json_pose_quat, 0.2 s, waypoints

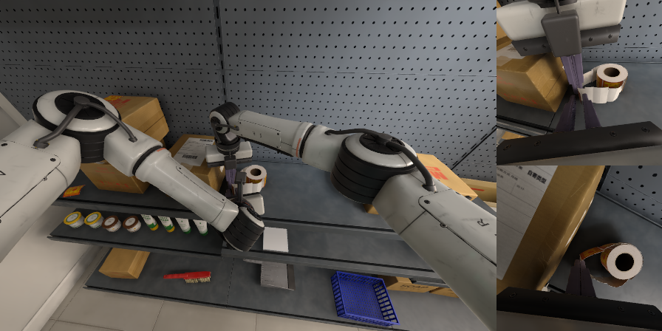R 545 98 938, 8 3 -100, 28 -96 0, 0. L 510 88 934, 78 23 -57, 28 -96 0, 17. Base. Head 5 41. Camera 154 7 1372, 75 6 -66, 8 -100 0
{"right": {"position": [0.545, 0.098, 0.938], "rotation": [0.009, -0.989, -0.142, -0.043], "gripper": 0.000}, "left": {"position": [0.510, 0.088, 0.934], "rotation": [0.066, -0.878, -0.128, -0.457], "gripper": 0.017}, "base": [0.000, 0.000, 0.000], "head": [0.080, 0.719]}

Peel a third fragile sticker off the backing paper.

{"left": {"rotation": [0.066, -0.878, -0.127, -0.457]}, "head": [0.079, 0.718]}
